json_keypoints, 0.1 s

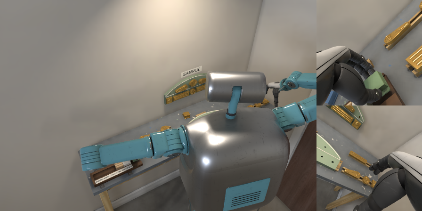R 369 -431 239, 0 0 -100, 100 0 0, 96, tips 15 -12 123, 21 106 124, 4 106 125. L 322 380 52, 12 3 -99, -96 -24 -13, 30, tips 14 -23 124, 24 -68 125, 6 -69 125. Base. Camera -561 404 1151, 75 -14 -65, -23 -97 -4
{"right": {"points": [368.5, -430.7, 359.3, 310.8, -430.9, 239.2, 426.8, -431.0, 239.4], "thumb": [15.0, -12.0, 123.1], "index": [21.2, 105.6, 124.3], "middle": [4.0, 106.3, 125.3]}, "left": {"points": [306.9, 376.6, 171.0, 297.8, 374.2, 48.8, 346.0, 386.2, 55.2], "thumb": [14.5, -23.3, 124.0], "index": [23.6, -68.3, 125.3], "middle": [6.5, -68.6, 125.0]}, "base": [0.0, 0.0, 0.000]}

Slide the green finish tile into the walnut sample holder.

{"right": {"points": [368.7, -430.8, 359.3, 310.9, -431.0, 239.1, 426.9, -431.1, 239.4]}, "left": {"points": [304.5, 378.4, 169.2, 303.0, 378.0, 47.9, 336.8, 387.1, 52.6], "thumb": [17.0, -48.8, 116.5], "index": [22.1, -55.9, 122.0], "middle": [5.4, -56.7, 121.0]}, "base": [0.0, 0.2, 0.000]}
